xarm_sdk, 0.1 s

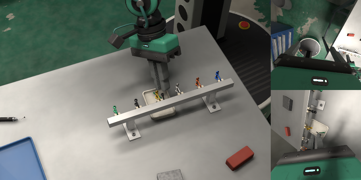R 369 -482 48, 50 -5 -86, -82 -34 -46, 9. L 574 -73 321, 0 0 -100, 0 -100 0, 110. Camera 884 -813 887, -52 26 -82, 47 88 -1
right.set_servo_cartesian([368.9, -481.6, 48.2, -152.1, -12.2, -73.6])
right.set_gripper_position(70)
left.set_servo_cartesian([573.7, -73.2, 321.3, -179.9, 0.1, 0.0])
left.set_gripper_position(850)

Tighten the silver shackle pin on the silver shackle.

right.set_servo_cartesian([361.4, -481.0, 75.8, -158.2, -7.0, -78.6])
right.set_gripper_position(116)
left.set_servo_cartesian([573.7, -72.7, 321.3, -180.0, 0.1, 0.0])
